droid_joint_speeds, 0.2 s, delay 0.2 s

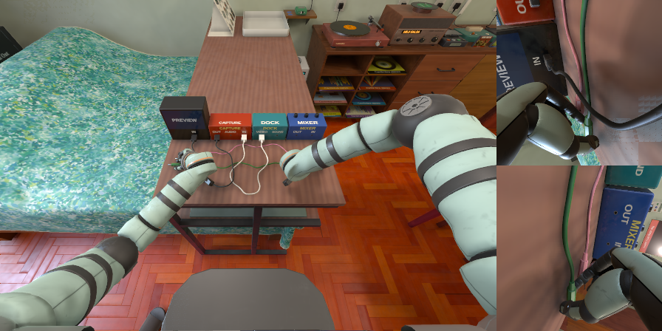R joints 90 33 -124 88 71 -97 113, 530 -263 10, 0 -76 -64, 100 0 0, 11, tips 12 22 105, 13 56 105, 5 37 62. L joints 30 16 -30 88 2 -107 49, 530 258 12, 1 77 -64, -100 1 0, 11, tips 13 -22 104, 12 -55 105, 6 -37 62. Torso joints 282. Base. Head 0 49. Camera 114 0 571, 59 0 -81, 0 -100 0

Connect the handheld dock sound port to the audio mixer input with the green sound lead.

[0.00, 0.00, 0.00, 0.01, -0.01, 0.00, 0.01, 1.00, 0.005, 0.022, 0.000, 0.006, -0.016, 0.001, 0.000, 0.000, 0.000, 0.00, 0.00, 0.00, 0.01, 0.00, -0.01, 0.00, 0.97, 0.001, -0.015, 0.000, 0.001, 0.011, 0.000, 0.000, 0.000, 0.000, 0.000, 0.000, 0.000, 0.00, 0.00, 0.00]
